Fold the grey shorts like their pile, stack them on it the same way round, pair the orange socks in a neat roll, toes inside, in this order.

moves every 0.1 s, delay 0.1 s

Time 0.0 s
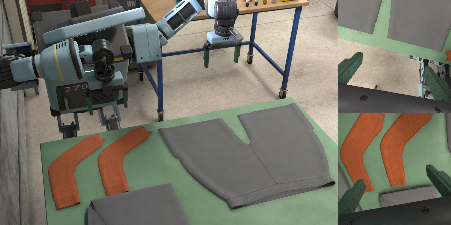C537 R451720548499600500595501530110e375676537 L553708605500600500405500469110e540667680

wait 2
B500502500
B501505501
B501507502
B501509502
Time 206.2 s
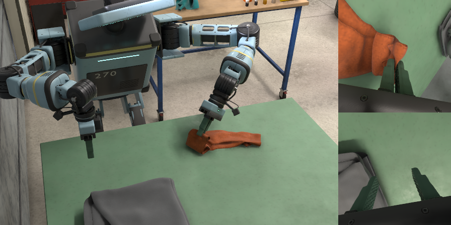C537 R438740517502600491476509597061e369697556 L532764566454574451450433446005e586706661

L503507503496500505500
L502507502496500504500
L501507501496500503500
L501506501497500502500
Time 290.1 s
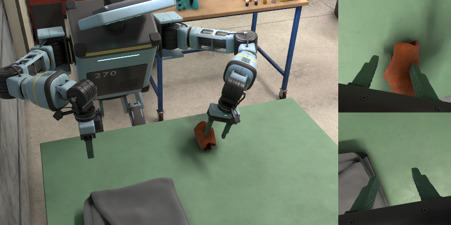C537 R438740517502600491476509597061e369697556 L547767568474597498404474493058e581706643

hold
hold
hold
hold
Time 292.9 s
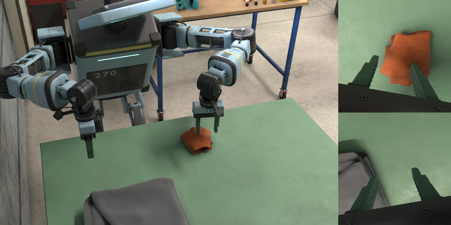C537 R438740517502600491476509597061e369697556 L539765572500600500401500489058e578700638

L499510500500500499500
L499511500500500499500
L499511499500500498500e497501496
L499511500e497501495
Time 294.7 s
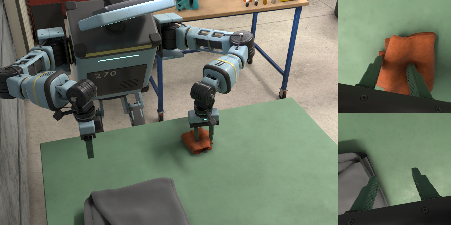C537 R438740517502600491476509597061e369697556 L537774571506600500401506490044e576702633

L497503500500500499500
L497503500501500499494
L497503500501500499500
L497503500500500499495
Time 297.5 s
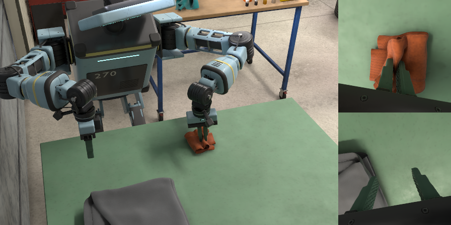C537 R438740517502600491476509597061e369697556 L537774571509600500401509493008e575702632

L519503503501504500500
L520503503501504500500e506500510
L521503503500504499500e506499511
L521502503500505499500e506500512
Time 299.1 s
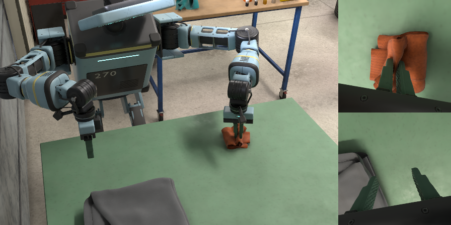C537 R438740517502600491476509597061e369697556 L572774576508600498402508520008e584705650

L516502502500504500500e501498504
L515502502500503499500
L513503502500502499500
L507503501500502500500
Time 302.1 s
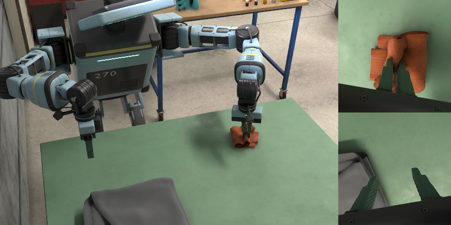C537 R438740517502600491476509597061e369697556 L579774577508600497404509526008e585705653

L497491500499498496500
L495488500499497494500
L493488500499496494500
L492489499498496494500
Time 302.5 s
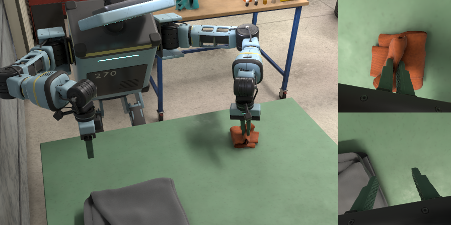C537 R438740517502600491476509597061e369697556 L578771577514599497404514523008e584704653

L491491499499495493500
L489492499499494492500
L488493500499494492500
L486493500499494491500
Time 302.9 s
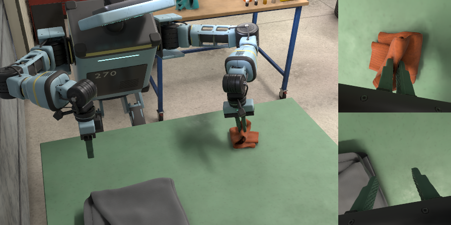C537 R438740517502600491476509597061e369697556 L574766576524597496404525515008e584701651

L483494499499493491500
L483496499499492491500e491490481
L483497499500491490500e490491479
L483497499500491490500e488494476
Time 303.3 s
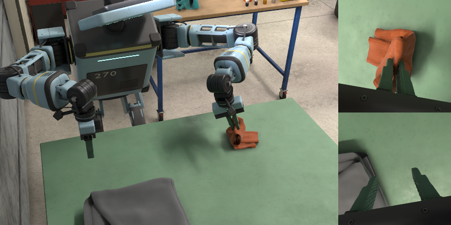C537 R438740517502600491476509597061e369697556 L567764576537593498407537504008e581698645

L483500499500492490500
L484501500501492490500
L483501499501491490500
L484501499501491490500
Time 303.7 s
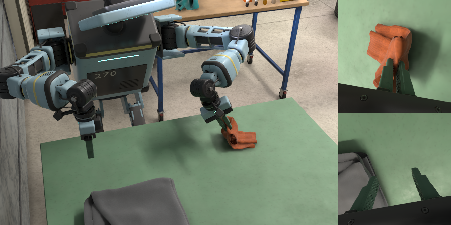C537 R438740517502600491476509597061e369697556 L560764576551586504414551493008e575697634

L485502499501492491500
L486504499502493492500e480495476
L487506500502493492500e478493476
L488507499502493492500e480497479
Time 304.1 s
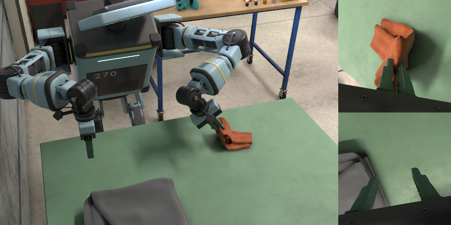C537 R438740517502600491476509597061e369697556 L553765575561578513424563484008e567696623

L489509500502494493500
L490511500502494494500
L491511499501495495500
L495507499500497497500
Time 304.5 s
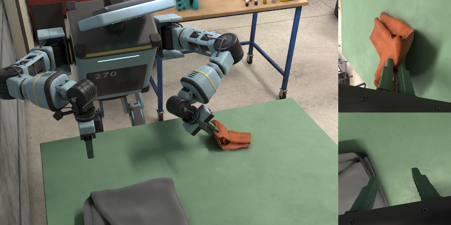C537 R438740517502600491476509597061e369697556 L548769575568570522433571479008e559697614

L498503500500499499500
hold
hold
hold
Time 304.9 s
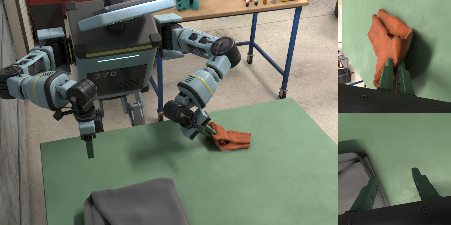C537 R438740517502600491476509597061e369697556 L546771575569568524435573478008e557699612

L498502499500500499500e495499496
L496503498501500497500e489497492
L495504498501500496500e486496490
L495504498501500497500e487497491
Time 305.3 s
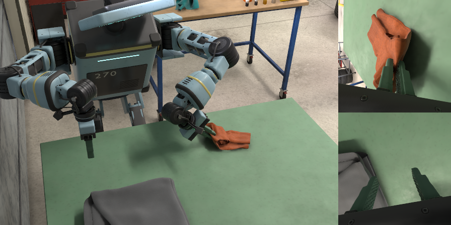C537 R438740517502600491476509597061e369697556 L545772574572565524438576479008e553698609

L497502498
hold
L500500500
hold
hold
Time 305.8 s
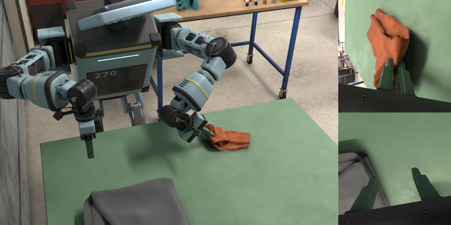C537 R438740517502600491476509597061e369697556 L544773574572565525439576479008e552697608

L502499501500500499500
L503497501500500499511
L503497501
L502497501500500500517
L502498501
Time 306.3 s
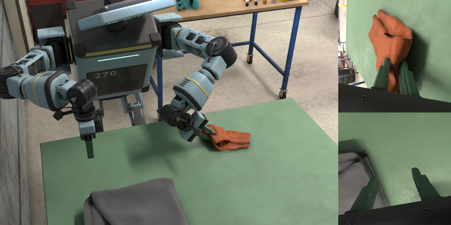C537 R438740517502600491476509597061e369697556 L545772574573564525439577479019e552697608

L501498500
L498498499
L495499499
L492499498
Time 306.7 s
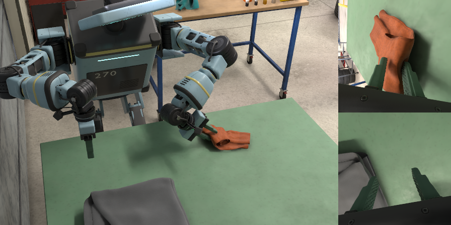C537 R438740517502600491476509597061e369697556 L545771574573564525439577479028e553696609

L490499497
L488500496
L487500495500500501500
L487499495
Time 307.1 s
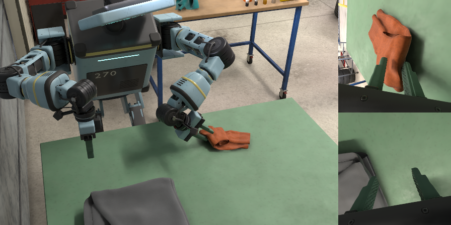C537 R438740517502600491476509597061e369697556 L541770573573564525439577479028e550697607

L489499496
L492499498e492497496
L494498498500500501506e493491498
L497495499499500503500
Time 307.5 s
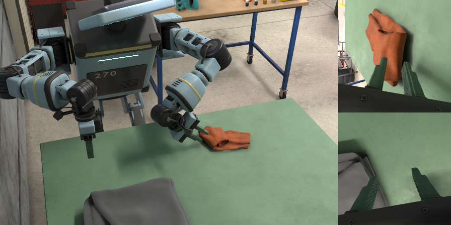C537 R438740517502600491476509597061e369697556 L536770571572565525439576479028e546697605

L499492499498500504510
L499490501498500506500
L499485500498501508505
L499482500497501510500
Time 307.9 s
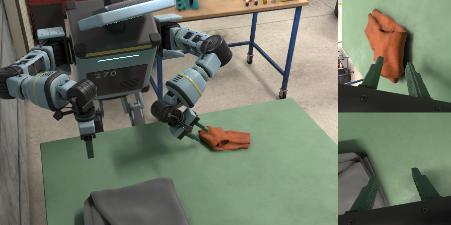C537 R438740517502600491476509597061e369697556 L535767571568570523434572477040e548693606

L498482500497501510500
L499489501498501506500
hold
hold
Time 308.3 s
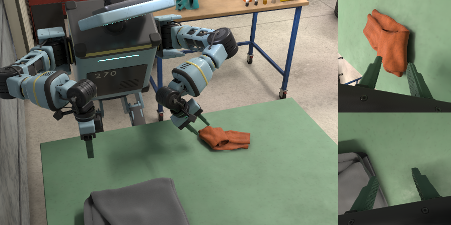C537 R438740517502600491476509597061e369697556 L535760571559579519425562476045e554689612

L500500499
L501500500500500501500
L504499501498500506500
L508497501497500511503
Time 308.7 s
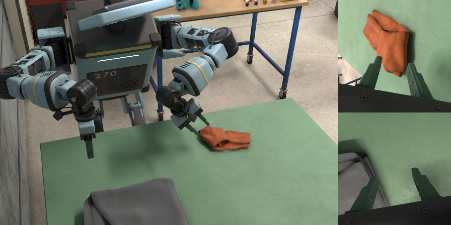C537 R438740517502600491476509597061e369697556 L535760571558579519425561476045e554689612

L511497501496501513500
L512498501496501513500e522500522
L511499502496501512500e521500523
L511499502496501512500e520502523
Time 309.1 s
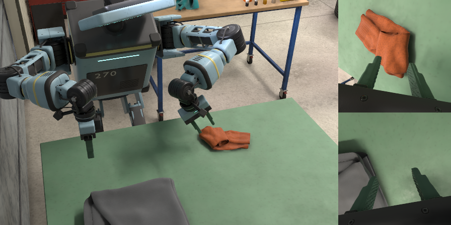C537 R438740517502600491476509597061e369697556 L539759571543589514415545473048e564689621

L511500502497500512500
L512501503497500512500
L512502504496501512503
L512502504496501512500
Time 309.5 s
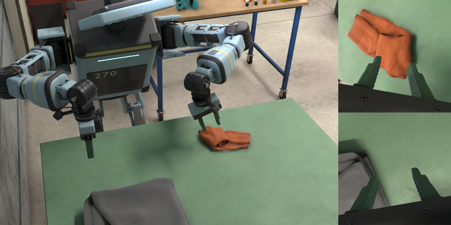C537 R438740517502600491476509597061e369697556 L544759572526596508408528472048e572691631

L512503503497500511500
L513505503497500511500
L513506504497501511500
L513507504497501510500
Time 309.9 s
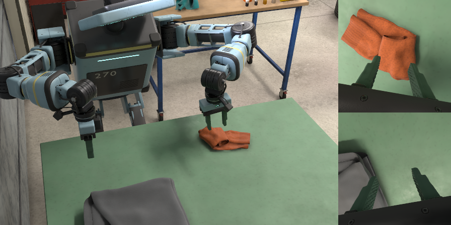C537 R438740517502600491476509597061e369697556 L550760574507600502404507472051e580697644

L513508504497501510500
L513509504497500510500
L508505503
L503502501500500502500
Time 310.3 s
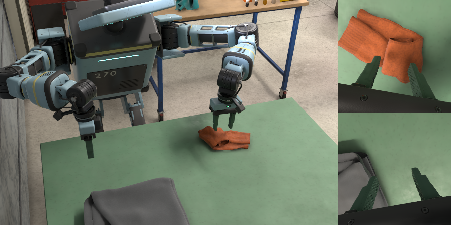C537 R438740517502600491476509597061e369697556 L555763576494600498404493472051e583700650

hold
hold
L495501499501500496495
L491502498502500492500
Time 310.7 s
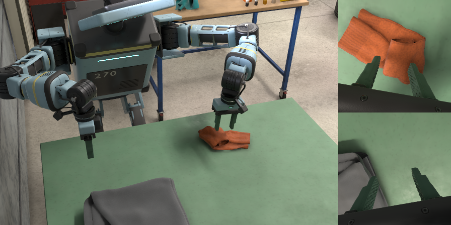C537 R438740517502600491476509597061e369697556 L556764576492600498404492472051e583701651

L489502497502500491494
L491503497502500492500e492492483
L494504498502500494496
L496504499501500496500
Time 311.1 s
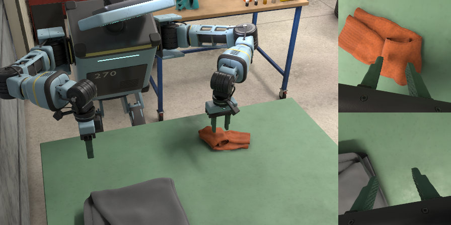C537 R438740517502600491476509597061e369697556 L552765575504600501404504473042e581699644

L498505499501500498500
L499506500
L500507500500500499500
L500507500
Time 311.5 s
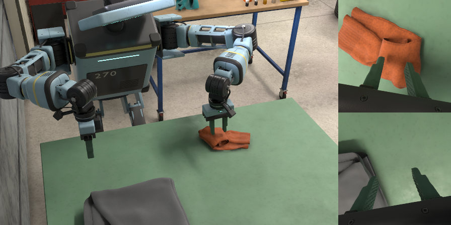C537 R438740517502600491476509597061e369697556 L551768575508600503404508473038e580699642

L500508500
L500509500
L500510500
L500510500
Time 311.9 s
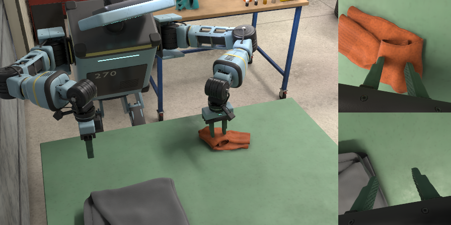C537 R438740517502600491476509597061e369697556 L551771575508600503404509473038e580700641

L500510499
L500510500
L500507500
hold
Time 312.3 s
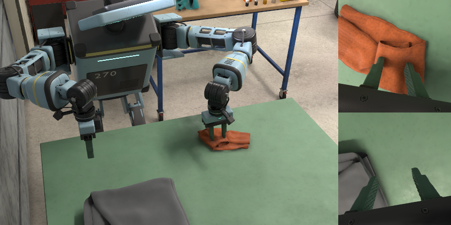C537 R438740517502600491476509597061e369697556 L551775575508600502404509473038e580702641

hold
hold
L502503501501500497496
L502503501502500495493
L503503500502500495500
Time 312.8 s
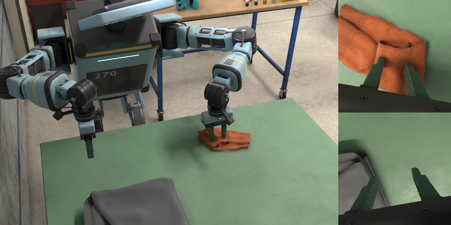C537 R438740517502600491476509597061e369697556 L551775575510599503404510473034e579702640

L503504501501500495496
L504504501501500495500
L504503502502500495497
L504504502502500495500
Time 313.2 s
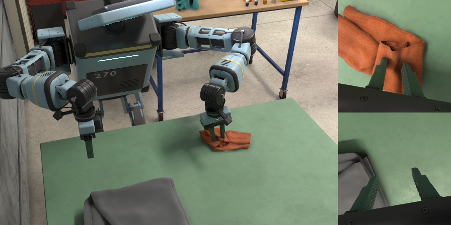C537 R438740517502600491476509597061e369697556 L551775575516599504405517473027e578701638

L504504502502500494496e495497492
L504503502502499493500e495496492
L504503502502500494497e495497492
L504504501502500494500
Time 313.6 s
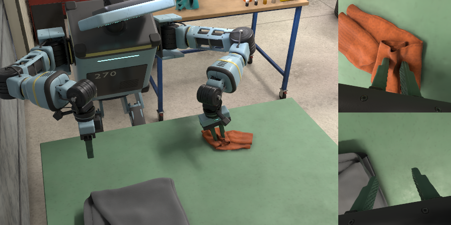C537 R438740517502600491476509597061e369697556 L552775575524597506407525473021e577699635

L503504501502500495496
L503504502502500496500
L503504502501500497494
hold
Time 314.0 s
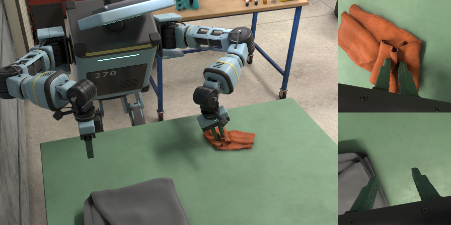C537 R438740517502600491476509597061e369697556 L553775575531595509409532474015e575698633

L502503501501500499497
hold
L502503501501500500497
hold
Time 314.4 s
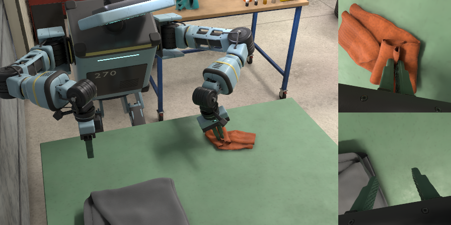C537 R438740517502600491476509597061e369697556 L553775575532594509409534474006e575698632

L501503501
L501503501500499500504
hold
hold
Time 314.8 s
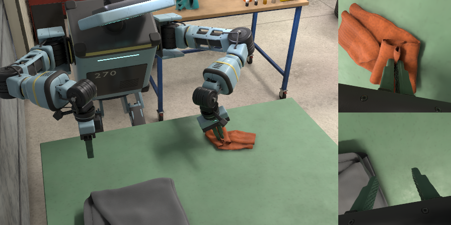C537 R438740517502600491476509597061e369697556 L553775575532594509409533474005e575698632

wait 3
L501503501500500500510
L501502501500500502506
L501500501499500504514
L500499500499500505500
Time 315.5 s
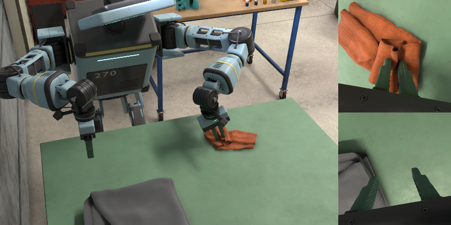C537 R438740517502600491476509597061e369697556 L553775575531595509409532474012e575698633

L500496500499500505512
L500493500499501505500
L500490501499500504507
L500488501499500504500
